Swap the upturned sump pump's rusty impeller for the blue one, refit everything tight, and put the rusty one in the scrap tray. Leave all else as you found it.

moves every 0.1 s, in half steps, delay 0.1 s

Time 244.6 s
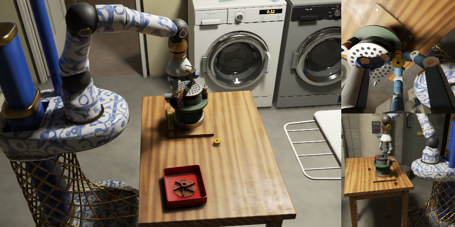C537 R501698542500600500400500503020t500483646i516509646m483510646e431605513

R500500500501606498500t500514493i482490490m516489491
R500500500501608498500t500515492i481490489m517488490
R500500500500608500500
R500500500500608500500
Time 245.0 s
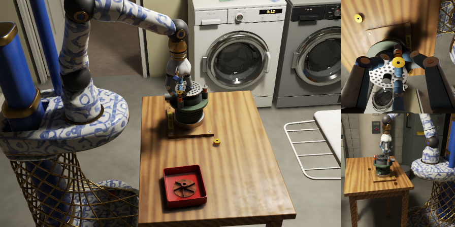C537 R501698542500600500427500568020t500483646i516509646m484510646e430601521

R502500501500608500500
R502500501500606500500
R502500501501606498500
R500500500501608498500
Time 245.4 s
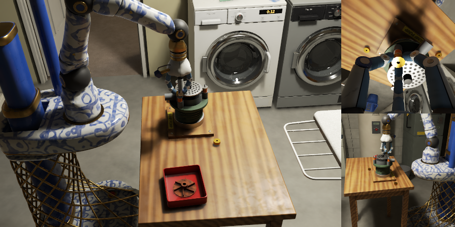C537 R501698542500600500500500600020t500483646i516509646m484510646e429599529

R502500501500608500500
R502500501500608500500
R502500501500608500500
R500500500500606500500
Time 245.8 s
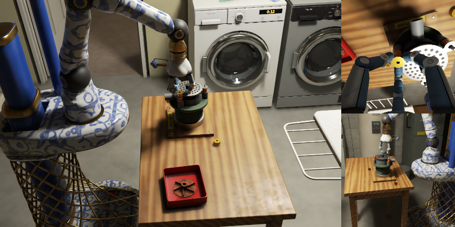C537 R501698542500600500574500567020t500482646i516508646m484510646e428598534

R501500498500606500500
R500500500501608498500
R500500500501608498500
R500500500500608500500t500515493m516488490
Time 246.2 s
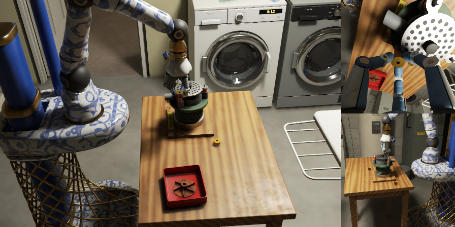C537 R501698542500600500600500492020t500482646i515509646m484510646e428597537

R501500498500608500500
R500500500500608500500e499500502
R500500500500608500500
R500500500500608500500
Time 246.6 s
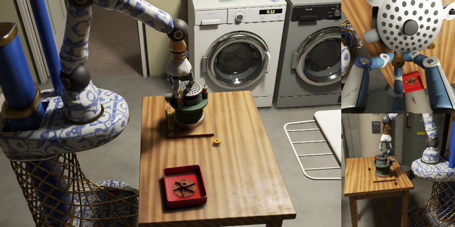C537 R501698542500600500562500422020t500483646i515509646m484510646e428597538

R500500500501608498500
R500500500501608498500
R500500500500606500500
R500500500500608500500
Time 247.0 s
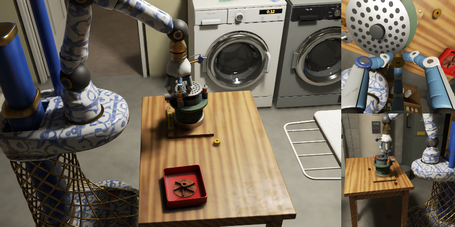C537 R501698542500600500484500401020t500483646i515509646m484510646e428597540

R500500500500608500500
R499500502500602500500
R499500502500578500500
R500500500500552500500
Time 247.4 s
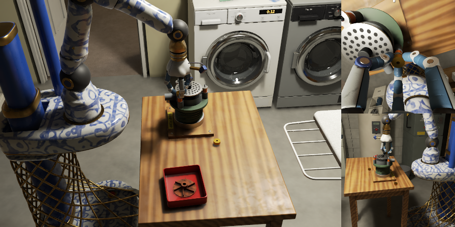C537 R501698542500600500418500443020t500483646i515509646m484510646e428597542

R500500500500542500500
R499500502500540500500t500513494i485491492m513489492
R499500502500538500500t500510496i488493494m510490494
R502500501500528500500t500511495i487492493m511490493
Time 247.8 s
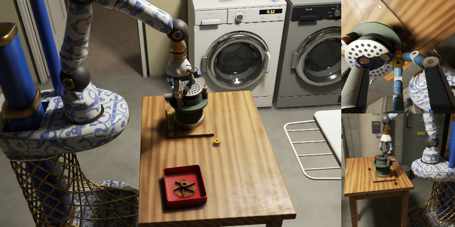C537 R501698542500600500403500476020t500482646i515509646m484510646e428597542

R502500501500512500500t500513494i484492491m513489492
Rt500515493i483491490m515488491
Ri482490489m516487490
Rt500514493i483490490m515488491
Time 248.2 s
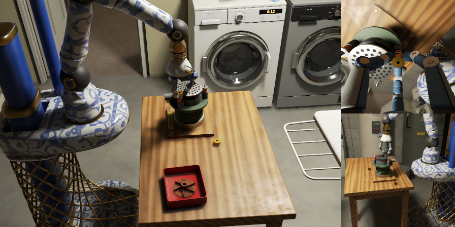C537 R501698542500600500401500489020t500483646i515509646m483509646e428597543

Rt500507497i492495496m508494496e502498508
R499500502500496500500t500499500i500500501m500500501
R501500503500492500500i501500500m499500500
R500500500500488500500t500498500i501501500m498501500
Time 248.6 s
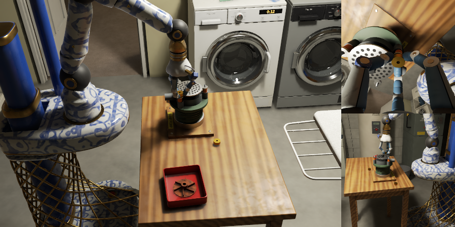C537 R501698542500600500401500488022t500482647i516509647m483510646e428597544

R500500500500470500500i501501499m498501499
R500500500500442500500t500497500i502501500m497502500
R500500500500418500500t500495500i505502500m496502500
R500500500500402500500
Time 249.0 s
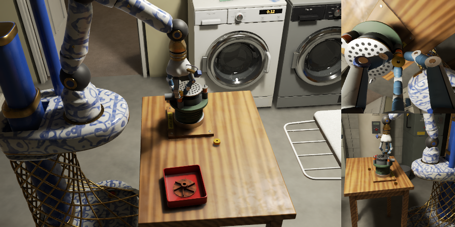C537 R501698542500600500407500464027t500479647i518511647m481511646e428597544

R500500500500394500500t500497500i503501500
R500500500500392500500
R501500498500392500500
R501500498500392500500
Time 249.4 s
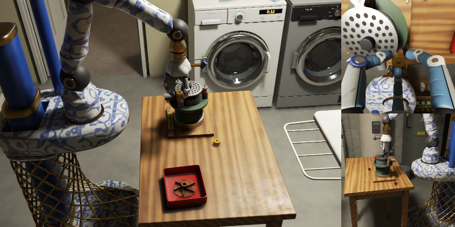C537 R501698542500600500459500409034t500475647i522513647m478512646e429597543

R500500500498390499500
R500498500498390499500
R500498500500392500500
R500500500499394502500
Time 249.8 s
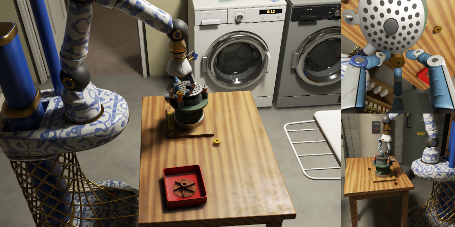C537 R501698542500600500541499409035t500475647i522512647m478512646e428597542

R500500500499392502500
R500500500500392500500e501502487
R500500500500392500500
R500500500500392500500
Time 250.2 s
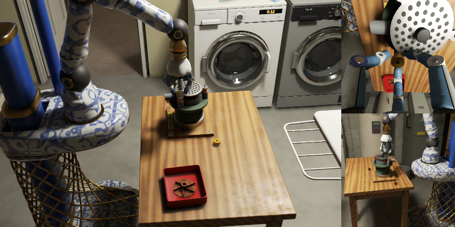C537 R501698542500600500595500468035t500475647i522512647m478512646e429597541

R500500500499392502500
R498500499499392502500
R500498500500392500500
R500498500500392500500
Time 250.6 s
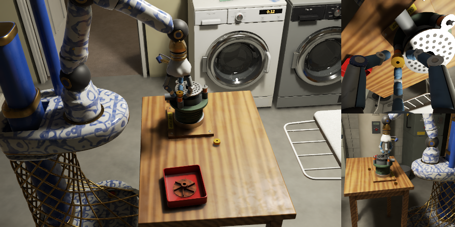C537 R501699542500600500588500548035t500475647i522512647m478512646e429597539

R500500500500392500500
R500500500499390502500
R500500500499392502500
R500500500500392500500
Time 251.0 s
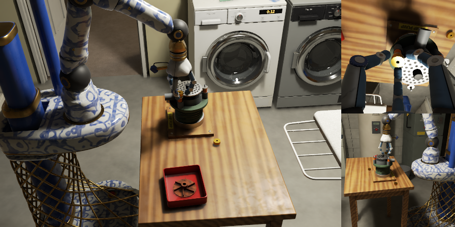C537 R501698542500600500524500597035t500475647i522512647m478512646e429597538

R500500500500392500500e499502483
R500500500500392500500
R501500498500392500500
R500500500500392500500
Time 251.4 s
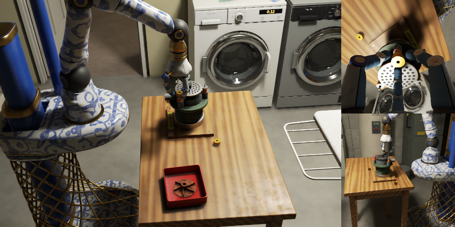C537 R501698542500600500445500583035t500475647i522512647m478512646e429598534

R500500500500392500500
R500500500500392500500
R500500500500402500500e502506471
R497502501499416502500e510524421
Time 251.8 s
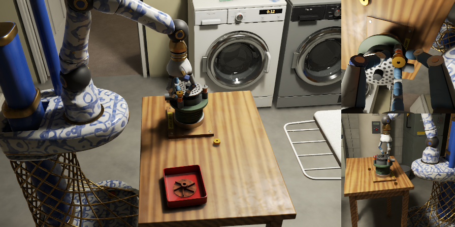C537 R501699542500600500401500515035t500475647i522512647m478512646e429598531

R498500499499424502500e519552365
R502496497501448498500e518556381
R504496498501478498500
hold
